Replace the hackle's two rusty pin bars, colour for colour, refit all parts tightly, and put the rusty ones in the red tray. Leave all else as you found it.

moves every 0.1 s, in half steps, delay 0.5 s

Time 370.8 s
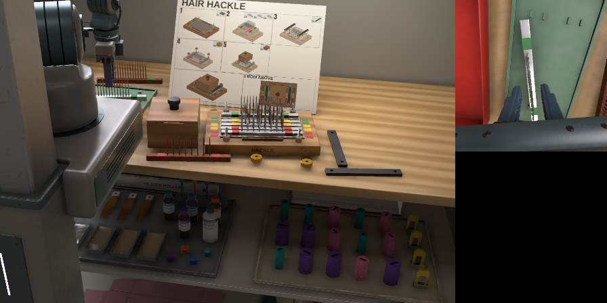C529 R424666635501600499493501600028e406538584

hold
hold
hold
hold
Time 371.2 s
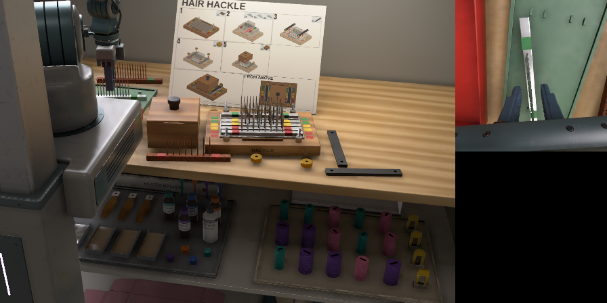C529 R424667635501600499493501600028e406539585

hold
R500482500e490492493
R506462497e490478485
R531446485500502500500e511458477
R564440470e536448473
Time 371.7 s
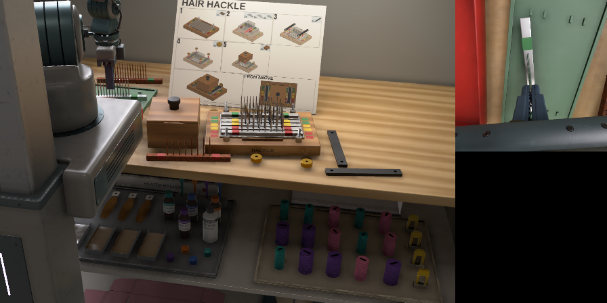C529 R424667635501600500493500600002e407539585

R596446453
R613458444
R618468441499502499500
R620472442
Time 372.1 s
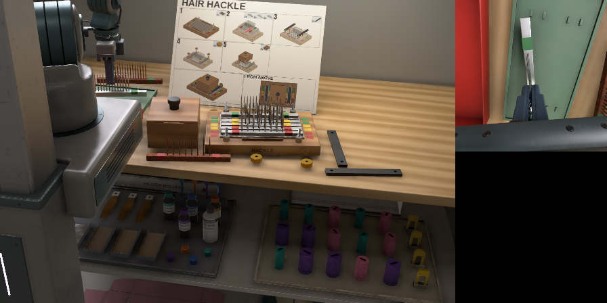C529 R425662635501600500493500600002e405536583

R620472442500502500500
R620472442500502500500
R620472442500502500500
R618472441500502500500
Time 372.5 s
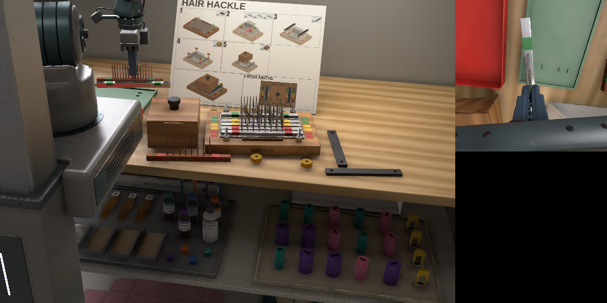C529 R449652623501600500495500600002e420524576

R618472441500502500500
R618474441
R620476442499502499500
R614482445
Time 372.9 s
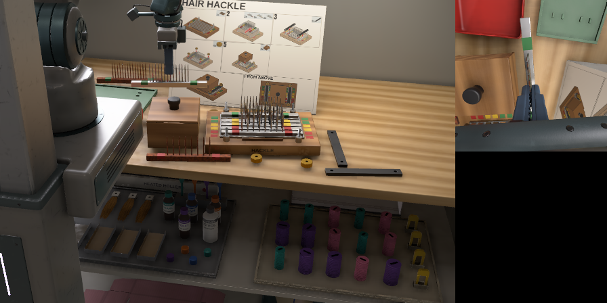C529 R474646611501600500496500600002e435519571

R586500458500502500500
R552514474501502499500
R524512489
hold
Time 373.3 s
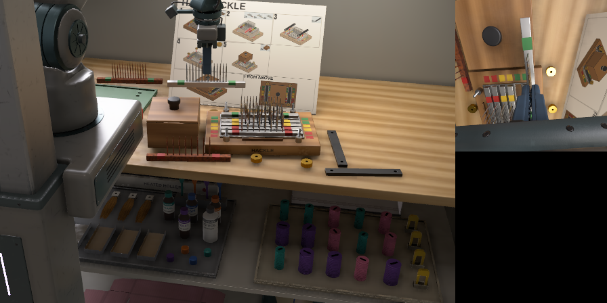C529 R499640599500600499497501600002e449517565

hold
hold
R518500501
R544502500
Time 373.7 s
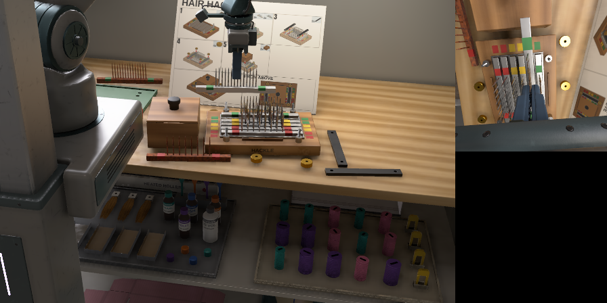C529 R512642592501600500498500600002e457519564

R568508501
R576516500500502500500
R554534501
R523552499
R503562500500500500500
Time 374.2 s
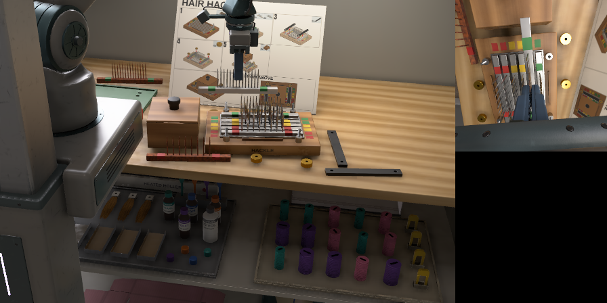C529 R514642592501600499498501600002e460521564

R500560500
R500548500
R499536501
R497524500
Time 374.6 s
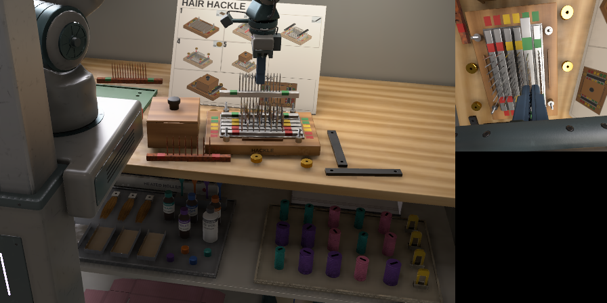C529 R527647592501600499499501600002e468529566

R499518499
R501510499
hold
hold
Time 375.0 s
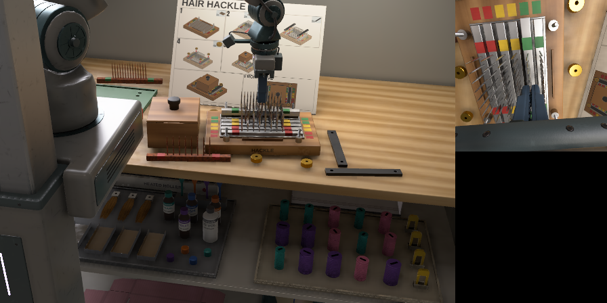C529 R527658593501600499499501600002e472535569

hold
R499500501501500501510
R499500501501500501508
hold
